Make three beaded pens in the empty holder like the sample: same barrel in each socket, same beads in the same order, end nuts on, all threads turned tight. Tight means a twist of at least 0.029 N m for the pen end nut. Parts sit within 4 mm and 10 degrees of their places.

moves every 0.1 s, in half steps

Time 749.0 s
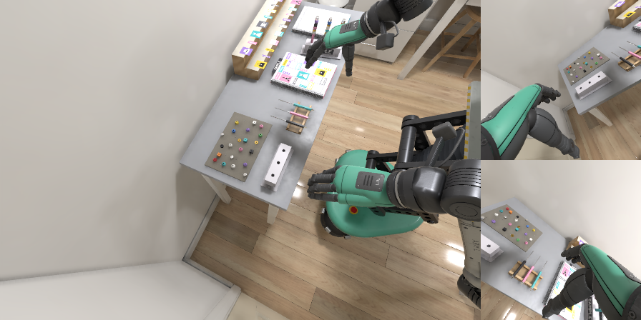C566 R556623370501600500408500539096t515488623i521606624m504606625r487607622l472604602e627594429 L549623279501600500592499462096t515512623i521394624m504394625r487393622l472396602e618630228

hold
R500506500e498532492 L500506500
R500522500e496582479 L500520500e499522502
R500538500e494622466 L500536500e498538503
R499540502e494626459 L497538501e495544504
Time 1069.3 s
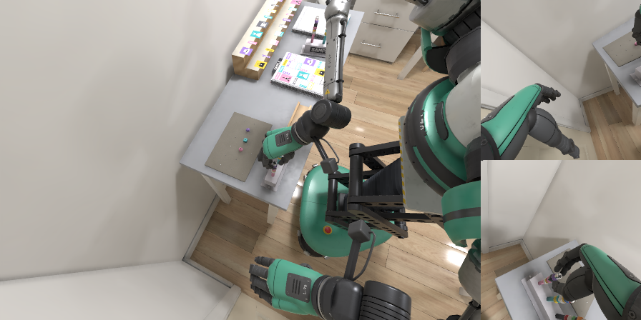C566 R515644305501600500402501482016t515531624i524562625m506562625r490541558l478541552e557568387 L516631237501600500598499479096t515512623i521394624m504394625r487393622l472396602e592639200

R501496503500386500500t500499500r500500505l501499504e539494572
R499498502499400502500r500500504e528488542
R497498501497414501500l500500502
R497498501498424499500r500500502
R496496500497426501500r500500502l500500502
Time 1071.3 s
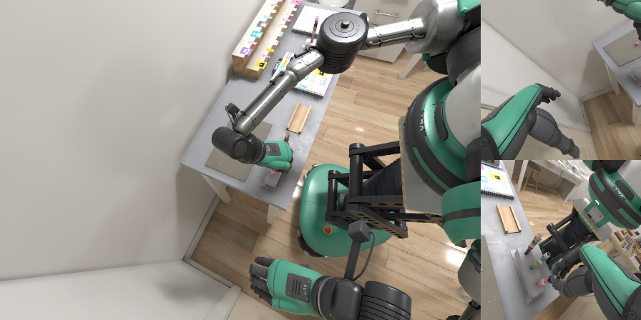C566 R515644305501600499598500520006t515534625i525554626m506555626r490540566l478540559e549589353 L516631237501600500598499479096t515512623i521394624m504394625r487393622l472396602e591639200

R499500502502534501500t501509497i498497498m500498498r500501498l501500498
R499500502502566501500t501511496r500500497
R499500502500592500500t501508498l501501497e502510583
R501498503500610500500t501507498r500500497
R501498503498618499500t501507498i499495498m499496498r500500497l500500498e516506621
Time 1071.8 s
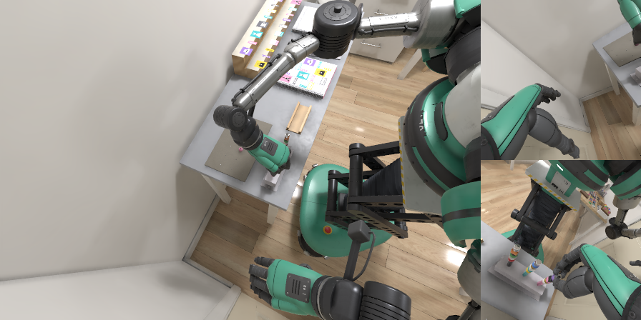C566 R514644306500600501588501452005t515536624i524556626m507556625r490540562l479540556e550591368 L515631237501600500598499479096t515512623i521394624m504394625r487393622l472396602e591639200

R503498502498618499500t501509497l500500498
R503498502498618499500r500500497l500500498
R504498500497618501500l500501498e543486612
R503498499497616501500r500501497l500501498
R503498499497608501500e536444568
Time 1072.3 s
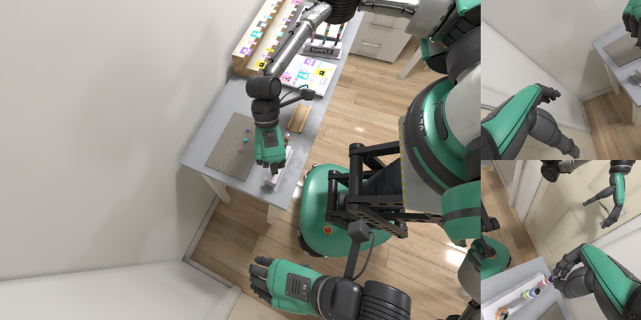C566 R515644306500600501505501400004t515537624i524555625m506556625r490541558l478541553e558589395 L516631237501600500598499479096t515512623i521394624m504394625r487393622l472396602e592639200

R503498499497596501500i499495498r500501498l500501498
R503498499500586500500e520426521
R504498498498580499500
R504498498498576499500r499501499l500500499e506424485
R503500499500574500500
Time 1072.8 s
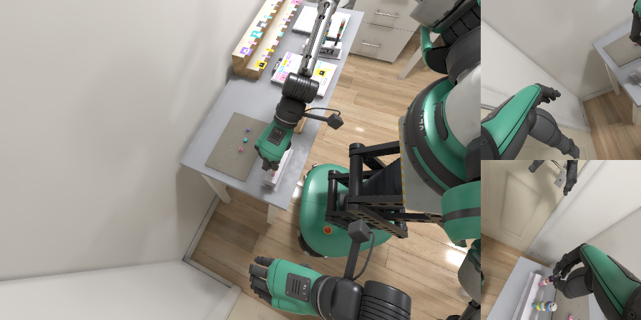C566 R515644306500600500437500422004t515537624i524555625m506556625r490542557l478542551e563572400 L515631237501600500598499479096t515512623i521394624m504394625r487393622l472396602e592639200

R503500499500578500500
R501500498500590500500
R499498497500602500500e473492444
R497500498500612500500
R498500496500616500500e464496411
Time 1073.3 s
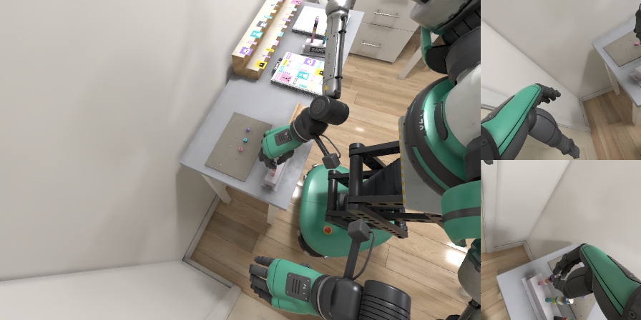C566 R515644306500600499400500496003t515537624i524555625m506556625r490542556l478542551e558567388 L516631237501600500598499479096t515512623i521394624m504394625r487393622l472396602e592639200

R499498497500618500500
R501498498503616499500e470514398
R501500498501598498500
R501500498501576498500
R502500501501544498500
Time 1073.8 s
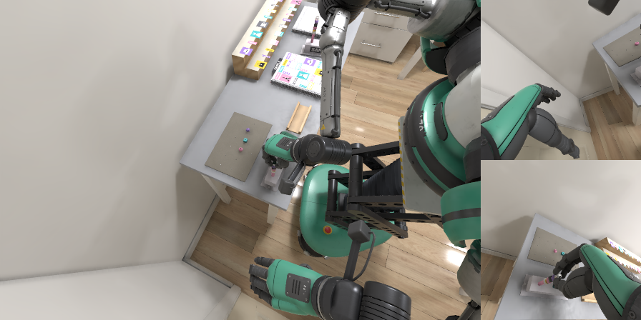C566 R515644305500600499430500571003t515537624i524555625m506556625r490542556l478542551e551570368 L515631237501600500598499479096t515512623i521394624m504394625r487393622l472396602e591639200

hold
hold
Rt500506498m500497499r500501499
Rt500504499i499497499m500498500r500501500
R501498498500504500500t500501500i500499500m500499500
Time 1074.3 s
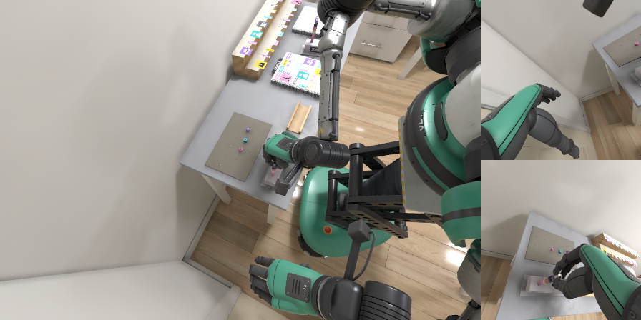C566 R515644305500600500432500573004t514537624i524555625m506556625r490543556l478542551e551571366 L516631237501600500598499479096t515512623i521394624m504394625r487393622l472396602e591639200

Rt501500500i500501500m500500499r500499500
R500500500500482500500t500499500i500501500m500501500e500508516
R502500501500452500500t500499500i500502500m500502500
R501500503500418500500t500498500i500503500m500503500
R501498503500396500500t500496500i500504500m500505500
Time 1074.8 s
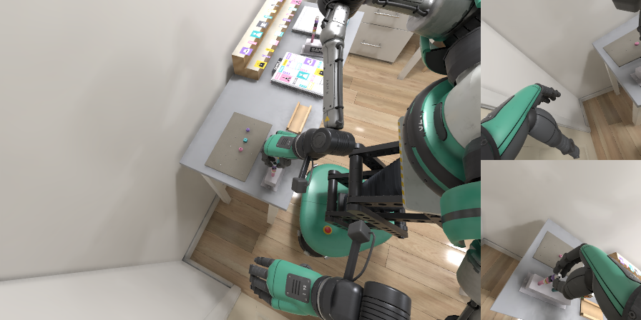C566 R515644305500600500409500542009t515534624i524558626m506559625r490542556l478542551e552571373 L515631237501600500598499479096t515512623i521394624m504394625r487393622l472396602e591639200

R502498504500384500500i500504500m500503500r500500501l500500501e531488600
R503498502500382500500i500504500m500502500r500499504l500499501
R502498501499382502500m500501500r500499503l501498505
R502500501497386501500r500499506l501499503e537504575
R498500503498400499500l501499506
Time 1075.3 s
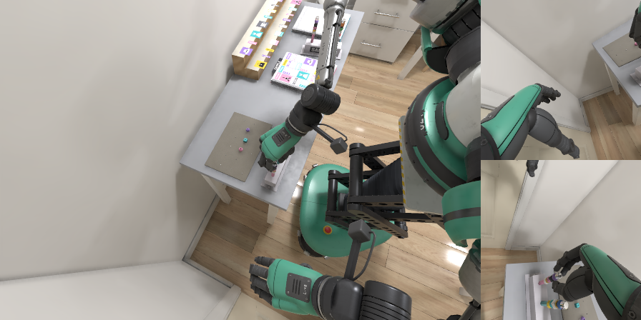C566 R516644306500600501416501445016t515531624i524563626m506562625r490540561l478540555e561571395 L516631237501600500598499479096t515512623i521394624m504394625r487393622l472396602e592639200

R496498502498414499500
R497498501497422501500r500500502l500499504
R497498501497424501500r500500502
R497498501499424502500r500500502e493566508
R497498501499422502500r500500502e488584497
